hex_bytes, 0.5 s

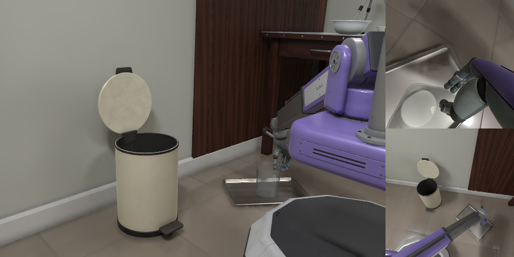R 433 656 1550, -31 93 -22, 80 38 47, 22, tips 14 30 122, 21 66 123, 5 67 122, -12 62 120, -27 64 108. Camera 787, 1 29 96, 100 -3 0

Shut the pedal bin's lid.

7F170F5EE80080080074B80C76F8038038737FF7FB8838018008B67F48018A67EE
